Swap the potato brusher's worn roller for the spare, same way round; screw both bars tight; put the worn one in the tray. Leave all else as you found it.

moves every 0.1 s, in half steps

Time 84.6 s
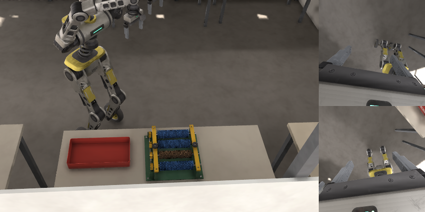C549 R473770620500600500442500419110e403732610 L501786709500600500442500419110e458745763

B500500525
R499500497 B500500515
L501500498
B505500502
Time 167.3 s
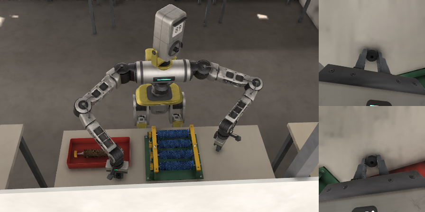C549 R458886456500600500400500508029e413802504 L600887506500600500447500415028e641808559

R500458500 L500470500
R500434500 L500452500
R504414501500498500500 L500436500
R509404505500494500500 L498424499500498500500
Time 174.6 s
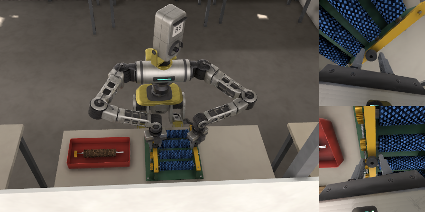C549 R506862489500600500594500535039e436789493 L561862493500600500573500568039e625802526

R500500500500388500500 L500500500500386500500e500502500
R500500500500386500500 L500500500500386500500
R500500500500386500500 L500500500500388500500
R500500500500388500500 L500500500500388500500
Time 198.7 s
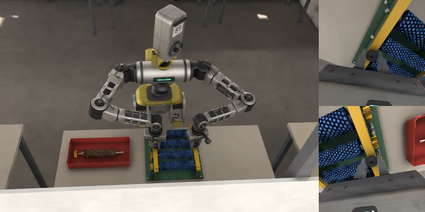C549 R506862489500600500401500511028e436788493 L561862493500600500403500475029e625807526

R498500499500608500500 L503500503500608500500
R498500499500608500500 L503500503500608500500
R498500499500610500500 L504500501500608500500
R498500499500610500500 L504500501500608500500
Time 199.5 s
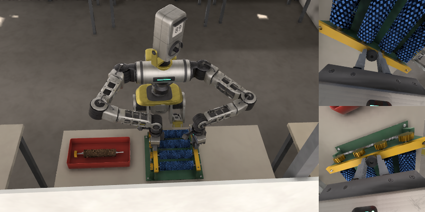C549 R506863489500600500513500599028e436789493 L561862493500600500475500597029e625804526

R497500501500608500500 L504500501500608500500
R497500501500608500500 L504500501500608500500
R497500501500608500500 L504500501501608498500e499488497
R497500501500608500500 L504500501498606499500
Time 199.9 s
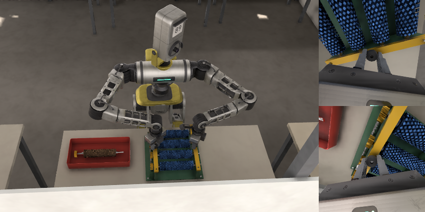C549 R506863489500600500579500561028e436789493 L561863493500600500551500586029e625803526

R497500501500608500500 L504500501498606499500
R497500501502610501500e500496500 L504500501498608499500
R497500503502610501500 L504500501500608500500
R497500501500608500500 L504500501500608500500
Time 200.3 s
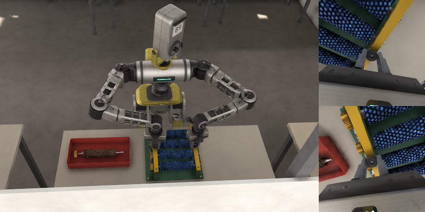C549 R506863489500600500599500487027e436789493 L561863493499600500596501526030e625802526

R498500499500608500500 L501500503500610500500
R498500499500612500500e500496500 L503500503501610498500e503490499
R498500499500614500500 L504500501501608498500
R497500501500608500500 L504500501500604500500
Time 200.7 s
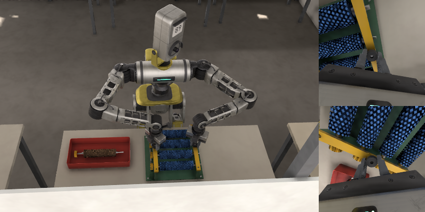C549 R506863489500600500562499421029e436788493 L561863493500600500588500452028e625801526

R497500501502570501500 L502500501500568500500
R499500502502530501500 L502500501498530499500
hold
hold
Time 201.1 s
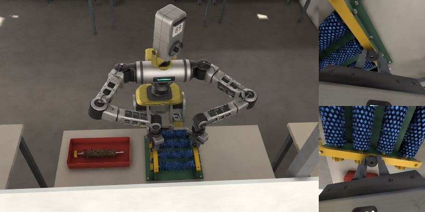C549 R506863489500600500544500410028e436789493 L561863493500600500576500435029e625801526

R499500502500502500531 L500500500500504500531
hold
hold
hold
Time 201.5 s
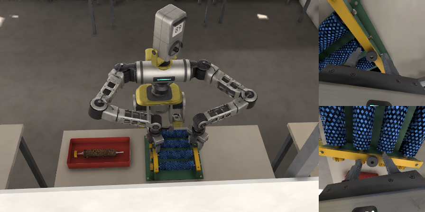C549 R505863489500600500543500410059e436789493 L561863493500600500575500434060e625801526

R500498500 L500498500
R500486500 L500486500500500500500
R500468500 L500468500
R496440501500498500500 L504440501500498500500
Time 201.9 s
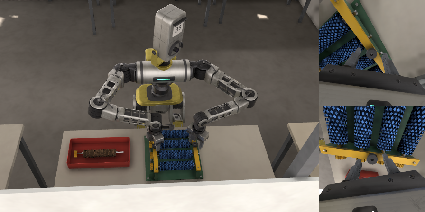C549 R505858490500600500543500410059e435787493 L561858493500600500575500434060e625799526

R489420502500492500500 L511420506500494500500
R471422511500482500500 L528422516500482500500
R453438520499470502500 L545436524500470500500e530466542
R444458521499464502500 L554458527500464500500
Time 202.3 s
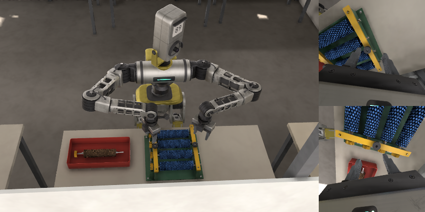C549 R499844492500600500555500416059e428780497 L567844496500600499583500444060e630792532

R441476522502464501500 L555476530503462499500
R440484521502464501500 L557486531503462499500
R441486522500464500500e444498540 L554486527500464500500
R454490518500470500500 L545488524500472500500
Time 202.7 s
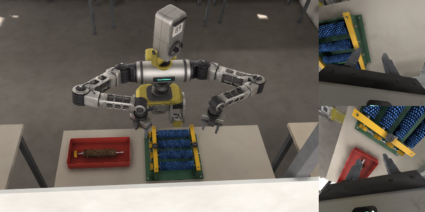C549 R486839497500600500577499436059e415780505 L580839503500600500596500472060e637791544

R468494512500480500500 L530492517500480500500
R483496505502490501500 L516498508
L506500502501496498500
R500500500499500502500
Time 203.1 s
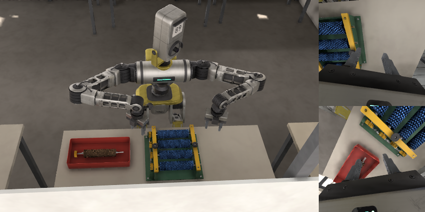C549 R482838498500600500581500442059e411780509 L583838505500600500598500479060e639792549

hold
R500500500500500500500
hold
hold
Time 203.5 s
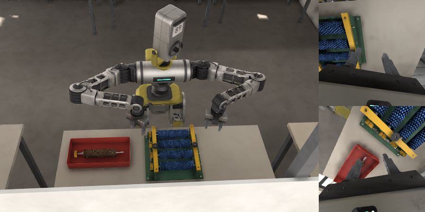C549 R482838498500600500581500442059e411780508 L583838505500600500598500479060e639792549

hold
hold
hold
hold
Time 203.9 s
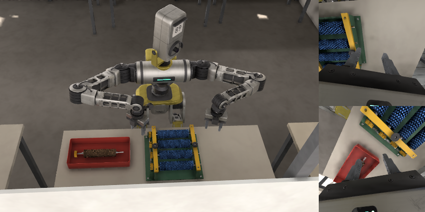C549 R482838498500600500581500442059e411780508 L583838505500600500598500478060e639792549

done
